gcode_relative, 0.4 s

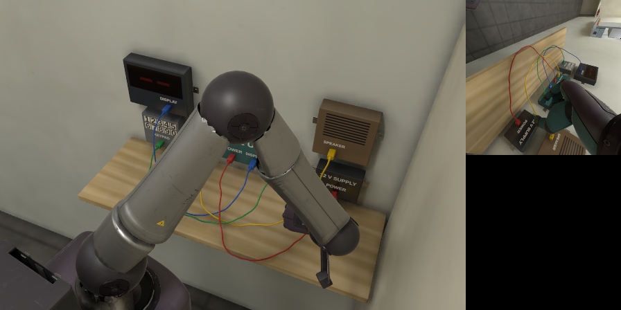R 473 -196 179, 81 -2 -58, -15 96 -24, 17, tips 16 25 124, 16 69 126, 6 44 74, -10 40 66, -21 39 60. Base. Camera -195 -396 990, 63 39 -67, 53 -85 1

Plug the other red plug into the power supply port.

M2
